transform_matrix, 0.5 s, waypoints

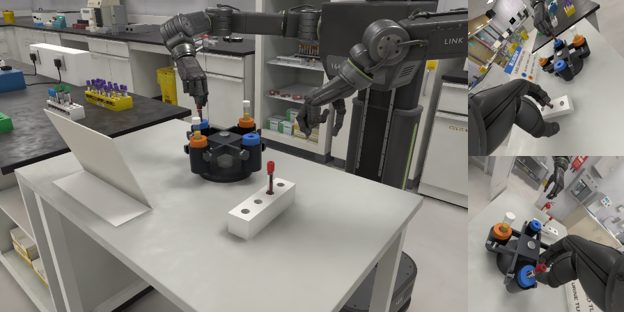R 553 -193 975, -1 3 -100, 25 97 3, 15, tips 13 25 105, 20 51 106, 5 53 106, -9 35 51, -18 34 47. L 510 173 981, -1 0 -100, -56 83 1, 39, tips 12 -13 104, 20 -65 105, 5 -65 105, -8 -33 56, -18 -33 50. Base. Camera 1102 586 1241, -59 -69 -41, -75 66 -1
right matrix: -0.967 0.255 -0.010 0.553 0.254 0.967 0.029 -0.193 0.017 0.025 -1.000 0.975; gripper: 0.015; thumb: 0.013 0.025 0.105; index: 0.020 0.051 0.106; middle: 0.005 0.053 0.106; ring: -0.009 0.035 0.051; little: -0.018 0.034 0.047
left matrix: -0.826 -0.563 -0.015 0.510 -0.563 0.826 0.004 0.173 0.010 0.012 -1.000 0.981; gripper: 0.039; thumb: 0.012 -0.013 0.104; index: 0.020 -0.065 0.105; middle: 0.005 -0.065 0.105; ring: -0.008 -0.033 0.056; little: -0.018 -0.033 0.050
base: 0.000 0.000 0.000

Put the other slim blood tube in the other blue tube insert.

right matrix: -0.888 0.460 -0.003 0.494 0.460 0.888 0.021 -0.246 0.013 0.017 -1.000 1.014; gripper: 0.028; thumb: 0.013 0.019 0.105; index: 0.020 0.060 0.106; middle: 0.005 0.059 0.106; ring: -0.009 0.034 0.054; little: -0.018 0.033 0.049
left matrix: -0.868 -0.497 -0.002 0.599 -0.497 0.868 0.003 0.117 0.000 0.003 -1.000 0.948; thumb: 0.012 -0.014 0.104
